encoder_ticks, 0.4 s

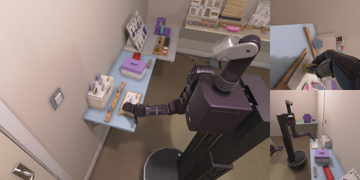R joints -3 8 -13 98 -41 -67 22, 434 -252 45, -1 -58 -81, 98 -17 10, 0, tips 12 36 104, 21 45 105, 5 47 105, -9 36 47, -18 35 43. Torso joints 778. Base. Camera 357 442 1019, 3 -67 -74, -100 -9 4
2016,2142,1904,3160,1582,1290,2302,0,12,36,104,21,45,105,5,47,105,-9,36,47,-18,35,43,778,0,0,2048

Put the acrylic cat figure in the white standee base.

2016,2143,1904,3160,1583,1290,2302,3,12,32,104,21,49,105,6,51,105,-9,35,47,-18,34,43,778,0,0,2048
